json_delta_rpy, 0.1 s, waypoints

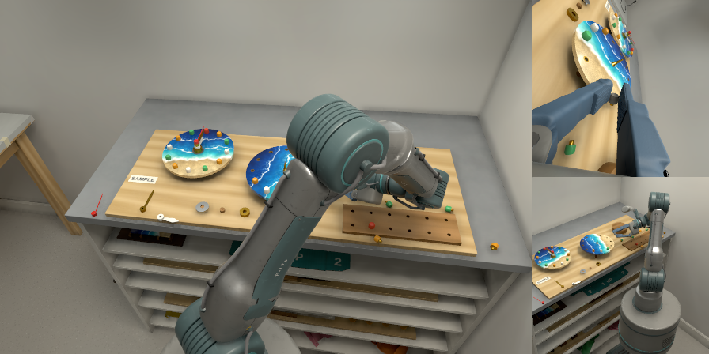R 501 -152 118, 44 84 -33, 72 -10 69, 14. Base. Camera -201 -171 789, 68 19 -71, 21 -98 -5

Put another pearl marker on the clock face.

{"arm": {"position": {"x": -2.6, "y": 15.1, "z": 1.8}, "rotation": {"roll": 17.6, "pitch": 15.0, "yaw": -8.8}, "grip": 0.12}, "base": {"forward": 0.8, "left": -0.4, "turn_left": 0.0}}
